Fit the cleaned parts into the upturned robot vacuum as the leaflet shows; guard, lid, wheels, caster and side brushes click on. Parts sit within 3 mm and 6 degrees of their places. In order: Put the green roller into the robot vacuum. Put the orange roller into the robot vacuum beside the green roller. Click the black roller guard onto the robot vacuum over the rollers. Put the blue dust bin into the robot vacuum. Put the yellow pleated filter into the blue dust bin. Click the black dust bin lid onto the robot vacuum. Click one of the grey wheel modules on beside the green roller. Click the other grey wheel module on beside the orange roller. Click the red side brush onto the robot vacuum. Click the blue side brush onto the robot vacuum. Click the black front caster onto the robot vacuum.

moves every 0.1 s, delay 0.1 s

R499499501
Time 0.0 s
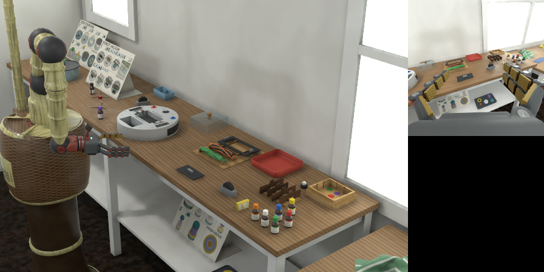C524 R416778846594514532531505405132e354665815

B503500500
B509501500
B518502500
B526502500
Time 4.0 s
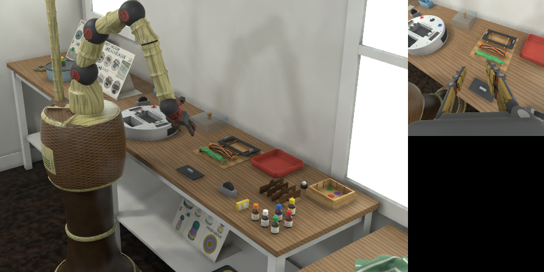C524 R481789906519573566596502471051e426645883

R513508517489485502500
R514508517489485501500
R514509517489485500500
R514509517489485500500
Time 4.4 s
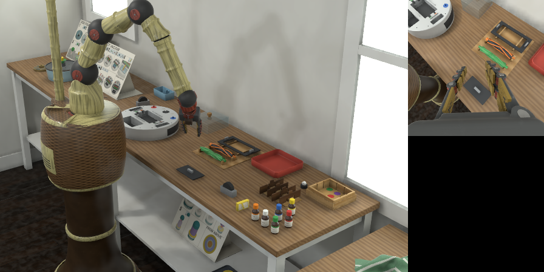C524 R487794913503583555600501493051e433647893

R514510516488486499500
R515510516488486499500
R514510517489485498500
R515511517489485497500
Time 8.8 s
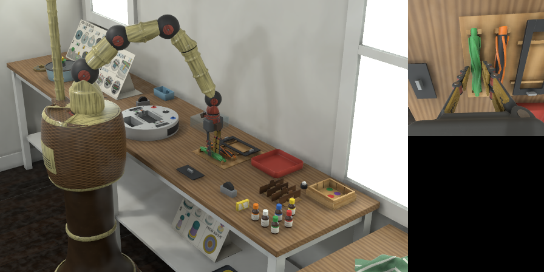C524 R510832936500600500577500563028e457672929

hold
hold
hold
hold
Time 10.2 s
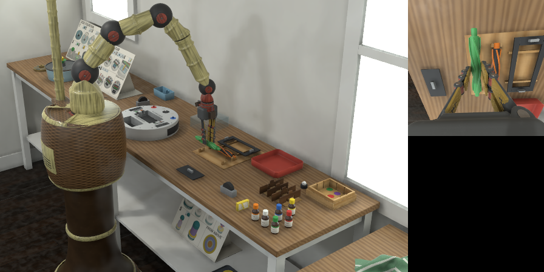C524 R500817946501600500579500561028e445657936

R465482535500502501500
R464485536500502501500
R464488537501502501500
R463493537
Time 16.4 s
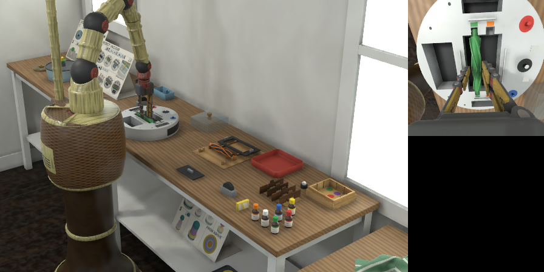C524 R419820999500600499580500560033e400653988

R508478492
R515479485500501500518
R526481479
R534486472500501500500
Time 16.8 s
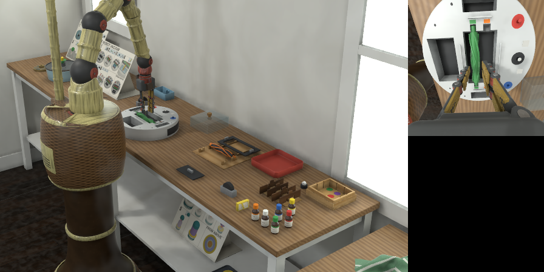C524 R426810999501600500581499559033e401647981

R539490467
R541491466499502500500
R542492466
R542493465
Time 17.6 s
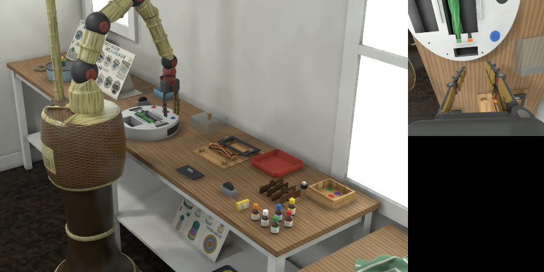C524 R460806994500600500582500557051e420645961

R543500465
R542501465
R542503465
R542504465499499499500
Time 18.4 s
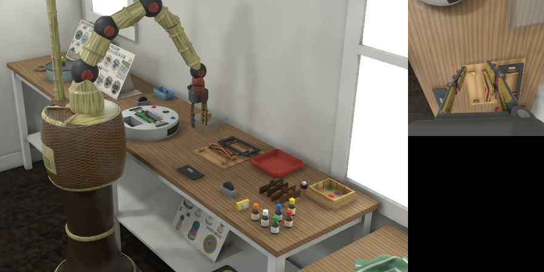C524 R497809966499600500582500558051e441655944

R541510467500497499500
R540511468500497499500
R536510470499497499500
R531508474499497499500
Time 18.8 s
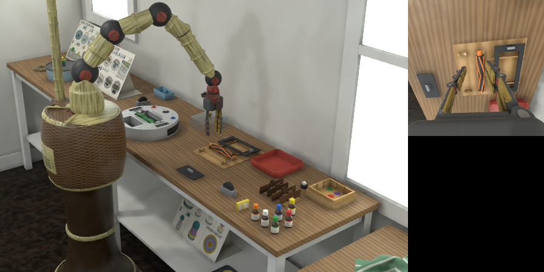C524 R516815950499600500579501561051e451664936

R522505482
R513503489500499499500
R505500496
hold
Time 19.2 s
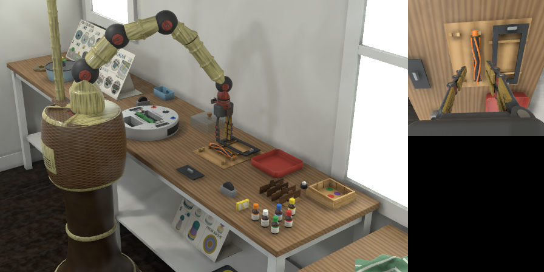C524 R524817945499600500578500563051e455669933

hold
hold
hold
R499499501
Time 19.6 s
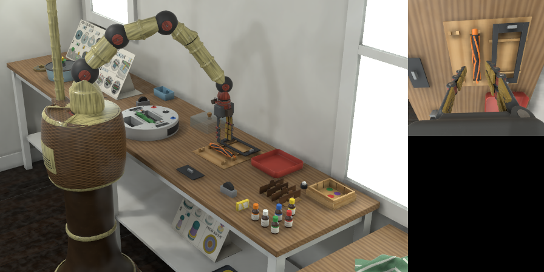C524 R524817945500600500578500563051e455669933

R498498502
hold
hold
hold
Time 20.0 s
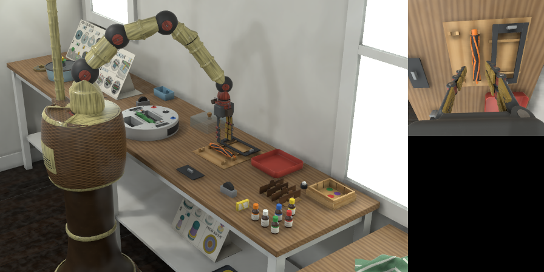C524 R523817945500600500578500563051e454669933

R498503500
R498509501
R497518502
R498523503
R497524503
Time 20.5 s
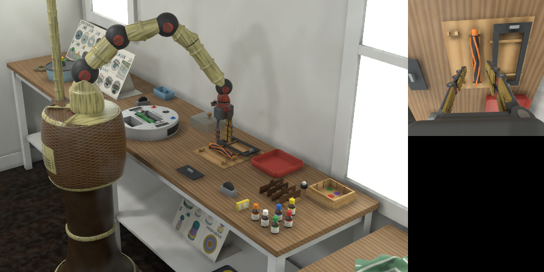C524 R523825946499600500578500563051e457674934

R497520502500499499500
R498513501
R497506500
Re509504502
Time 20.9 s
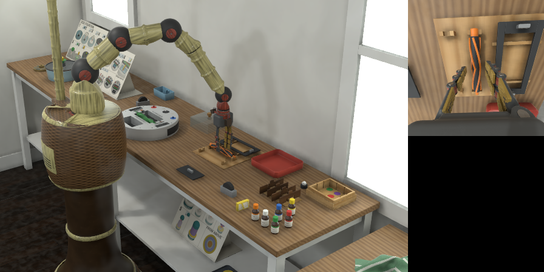C524 R523832946500600500577500564051e459679935

R498499500
hold
hold
R499498501
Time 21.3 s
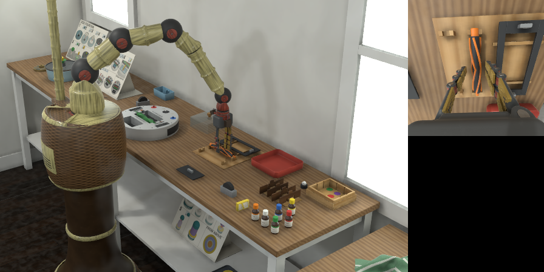C524 R523832946500600500577500564051e460679935

R499497501500500500465
hold
hold
hold
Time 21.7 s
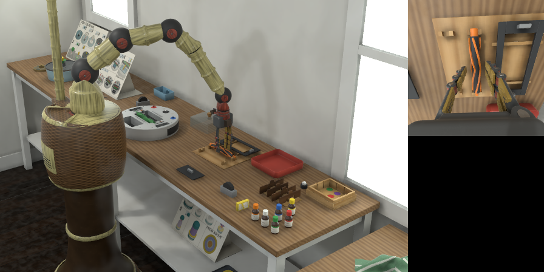C524 R523832946500600500577500564047e460678935

hold
hold
hold
hold
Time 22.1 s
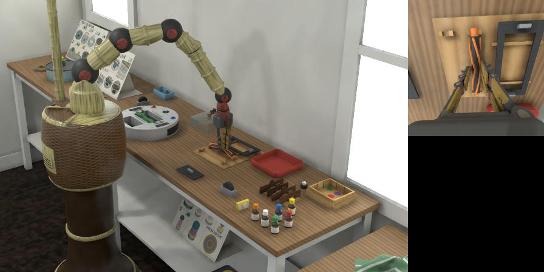C524 R523832946500600500577500564027e460678935

hold
hold
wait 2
R499494500
R498489501
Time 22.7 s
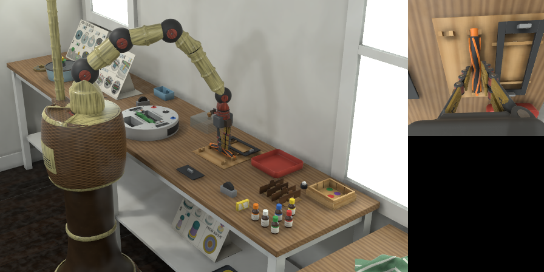C524 R523831946500600500577500564027e459678935

R496482503
R492477506500501500500
R485474513
R477474520500502500500
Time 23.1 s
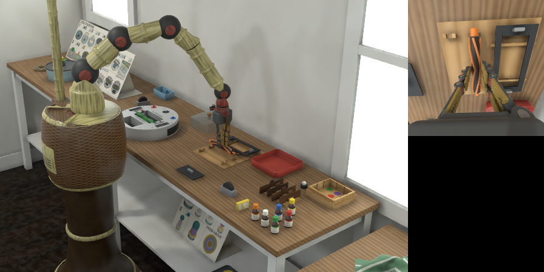C524 R520823949500600500578499563027e455670936

R469476527499502501500
R463478532500502501500
R461479534500502501500
R461481534500502501500
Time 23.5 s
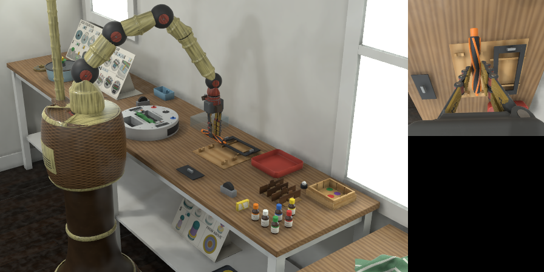C524 R505814962501600500580500560027e445659944

R461486534500502501500
R460490535
R460493536501501501500
R459494536501501501500
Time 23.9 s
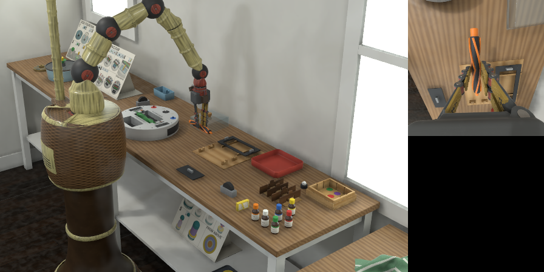C524 R490810975500600499581500559027e435652952

R459495536
R459494536
R459495536
R459495535
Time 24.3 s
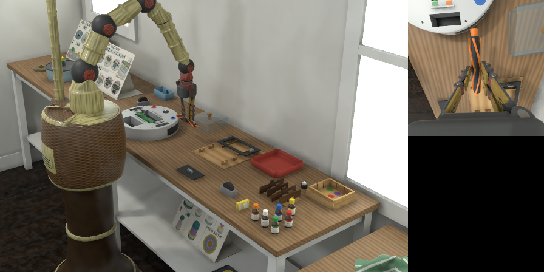C524 R473808991500600499581500558027e425648962

R459497535
R459498536
R460500536
R460501535501499501500
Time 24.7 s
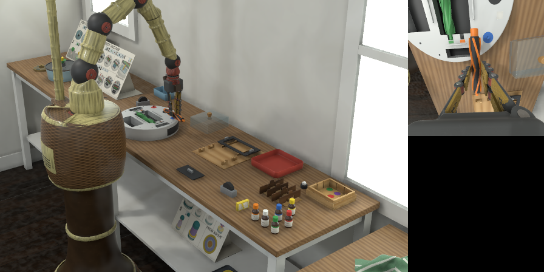C524 R455807999501600499581500558027e415647971

R459502535
R459503535
R461504534501499501500
R464506531
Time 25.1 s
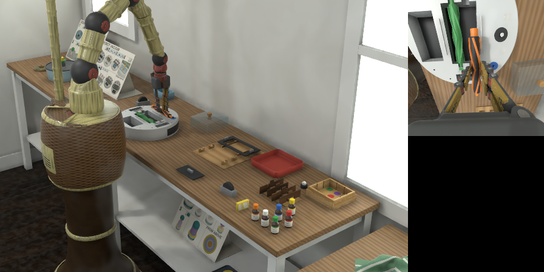C524 R438809999501600499581500559027e406648981

R472508524
R480509517
R489507509
R496505503501499500500
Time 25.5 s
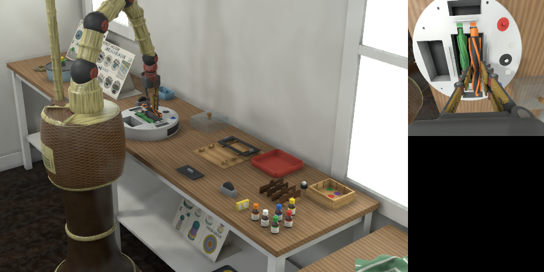C524 R426813999500600499580501560027e401652987

R499502500
hold
hold
hold
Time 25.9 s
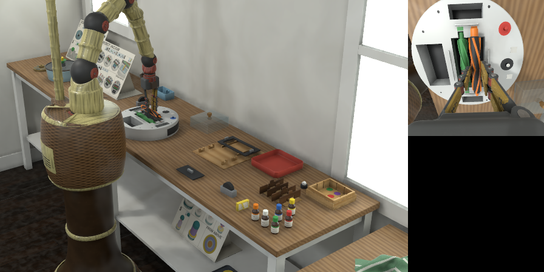C524 R426814999500600500580500560027e401652988

hold
R501498498
R501498497
hold
hold
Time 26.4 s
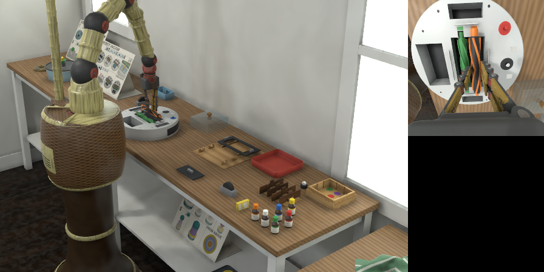C524 R427814999500600500580500560027e402652987

hold
R500501498
R500504498
R499507498
R499508498
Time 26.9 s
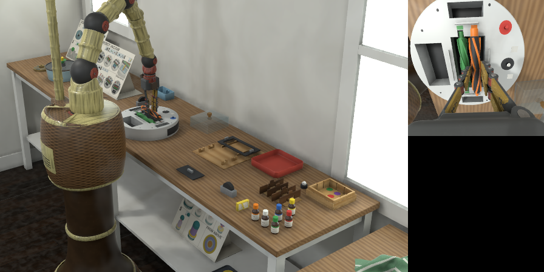C524 R427816999500600500580500560027e402654988

R499506498
R500504498
R500503498
R499504498
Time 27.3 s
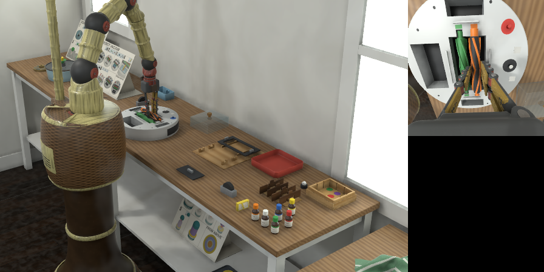C524 R427820999500600499580500560027e403656990

R500502499
hold
hold
Re503501509
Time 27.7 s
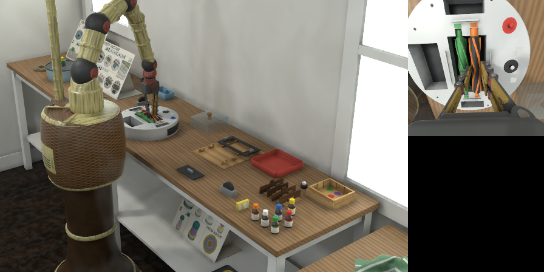C524 R427821999500600500580500560027e403657990

hold
hold
R499498499500500500510
R499498499500500500506
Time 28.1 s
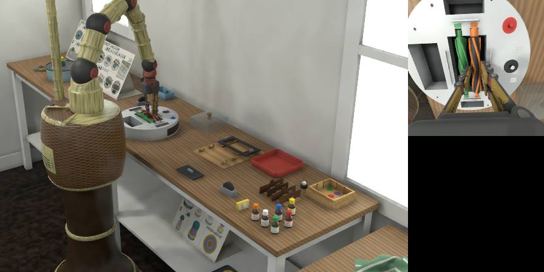C524 R427821999500600499580500560027e404657991

hold
R500498498
hold
hold
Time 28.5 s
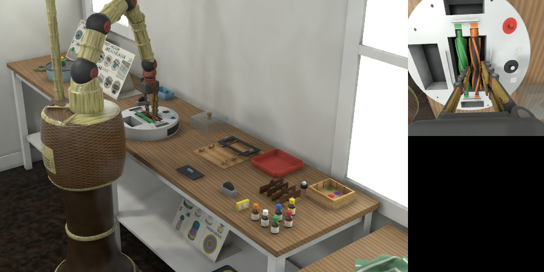C524 R427820999500600499580500560036e404656991

hold
hold
R499496499
R500492499
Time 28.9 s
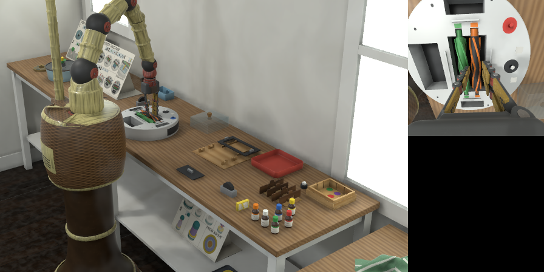C524 R426820999500600499580500560033e404656991

R501485498
R503480497
R510478492500501500500
R519479486500501500540
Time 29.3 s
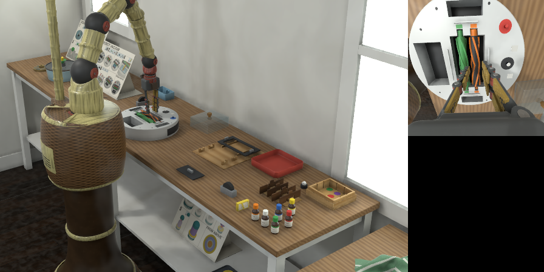C524 R428813999500600500580500560033e403651987

R531484480500502500540
R540489475500502500540
R546492471499502500540
R547493470499502500540
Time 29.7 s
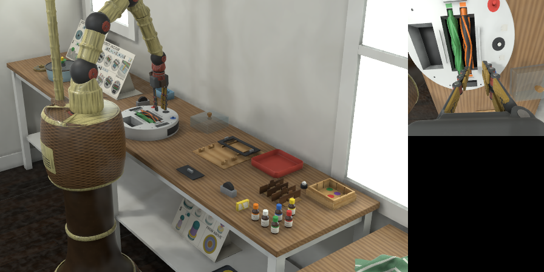C524 R447808999500600500582500557039e411649978

R547495470500501499540
R547496470500501499540
R548496471500501499540
R548497470499501499540
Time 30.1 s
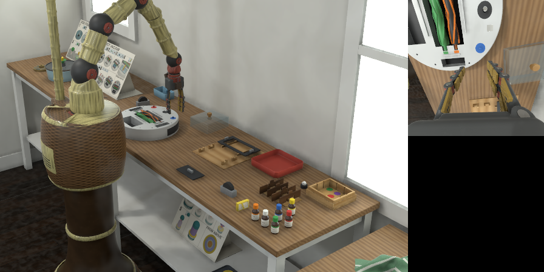C524 R465807999499600500583500556068e422650970

R547500470499501499540
R547501470499500499540
R547502470500500499540
R548503470500500499533
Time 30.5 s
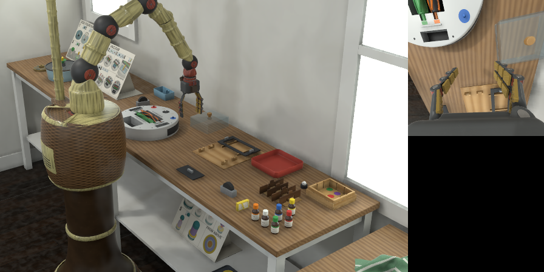C524 R489808995499600500583500556108e433654962

R547505470500499499500
R547507470
R546508471499499499500
R546509471499498499500
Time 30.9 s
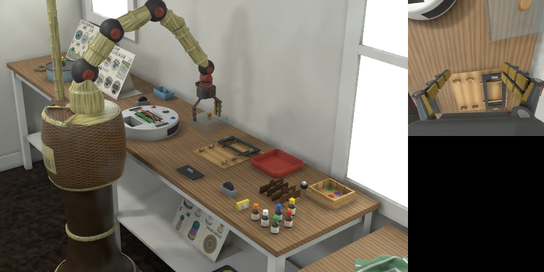C524 R510812983499600500582501557128e444662955

R546510471500498499500
R545511471500498499500
R545511472500497498500
R544512473500497498500
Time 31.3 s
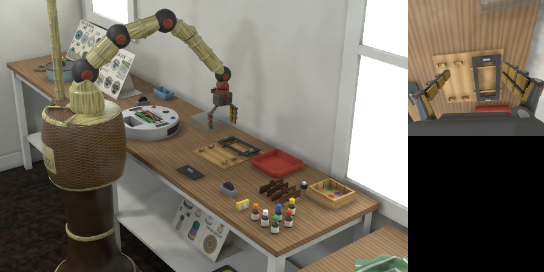C524 R527817972499600500580501560128e455674948

R541511475500498499500
R535511478500498499500
R526507484500498498500
R515504490
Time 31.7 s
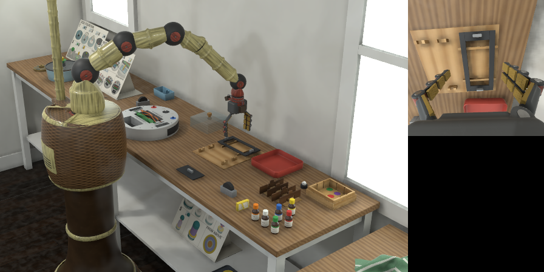C524 R544822962499600501578500563128e463686942

R506500496499499499500
hold
hold
R498498501500500499500
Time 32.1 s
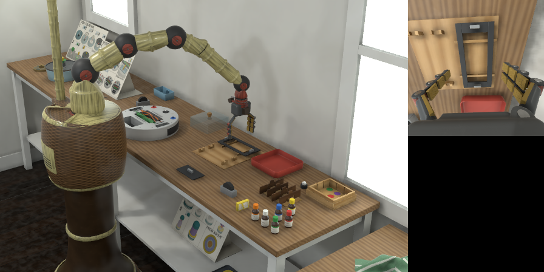C524 R545822962500600500577500563128e464688942

hold
hold
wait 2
R498498501
R497498502
